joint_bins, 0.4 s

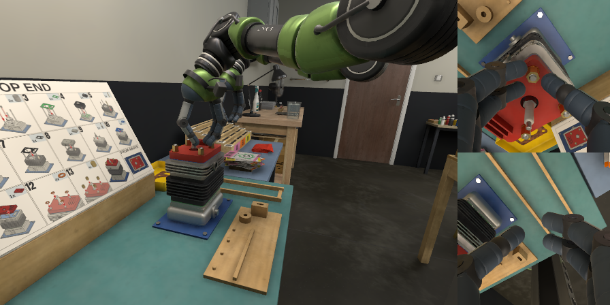R joints 14 9 96 39 -94 108, 537 -265 248, 0 0 -100, -44 -90 0, 16, tips 0 -17 145, 12 16 147, -12 16 147. L joints -37 15 85 -40 -96 -98, 506 -14 230, 0 0 -100, 64 77 0, 14, tips 0 16 145, 12 -15 146, -12 -15 146. Torso joints 844. Base. Camera 252 468 354, 35 -90 -27, -93 -37 4

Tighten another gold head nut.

128 128 128 128 128 128 32 128 128 128 128 128 128 128 128 128 128 128 118 128 134 136 28 128 128 128 128 128 128 128 128 128 128 128 128 128
